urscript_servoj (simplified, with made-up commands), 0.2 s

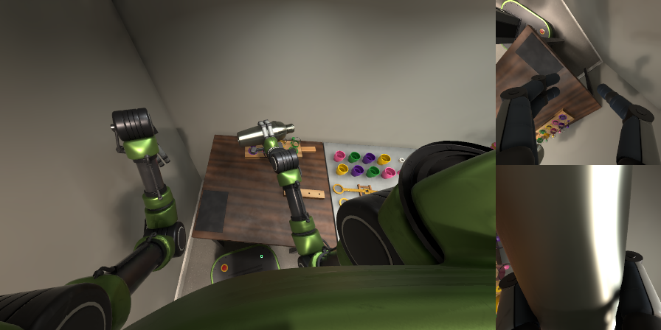R joints 0 -12 125 0 -63 0, 594 -216 291, 100 1 0, 0 0 100, 35, tips 0 -36 143, 12 16 143, -12 17 143. L joints -8 19 124 -22 -106 -160, 536 202 321, 0 0 -100, 90 43 0, 56, tips 0 37 146, 12 -35 146, -12 -35 146. Torso joints 716. Base. Head -15 60. Camera 98 -15 885, 48 -13 -87, -27 -96 0
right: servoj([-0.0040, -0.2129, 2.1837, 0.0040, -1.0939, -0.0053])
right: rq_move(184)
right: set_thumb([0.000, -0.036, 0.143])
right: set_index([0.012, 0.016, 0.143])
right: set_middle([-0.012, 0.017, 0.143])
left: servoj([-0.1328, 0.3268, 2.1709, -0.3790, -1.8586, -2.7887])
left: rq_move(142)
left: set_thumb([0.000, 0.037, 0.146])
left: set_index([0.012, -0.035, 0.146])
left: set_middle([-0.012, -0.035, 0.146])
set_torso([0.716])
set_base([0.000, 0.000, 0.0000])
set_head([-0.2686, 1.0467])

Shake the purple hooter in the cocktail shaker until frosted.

right: servoj([0.1337, -0.2135, 2.1900, -0.0058, -1.1088, 0.0053])
right: rq_move(214)
right: set_thumb([0.000, 0.000, 0.132])
right: set_index([0.012, -0.009, 0.132])
right: set_middle([-0.012, -0.013, 0.129])
left: servoj([-0.1301, 0.3255, 2.1724, -0.3767, -1.8579, -2.7897])
left: set_thumb([0.000, 0.037, 0.145])
left: set_index([0.012, -0.036, 0.146])
left: set_middle([-0.012, -0.036, 0.146])
set_base([0.000, 0.000, 0.0003])
